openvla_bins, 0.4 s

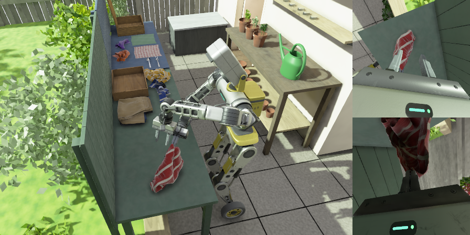R -20 169 1500, -37 82 -44, 92 25 -31, 2. L -73 120 1294, -16 85 51, -92 -31 23, 45. Base. Camera 2112, -3 -75 -66

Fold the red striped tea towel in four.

116 87 135 136 151 140 0 130 130 126 128 128 128 104 128 128 128
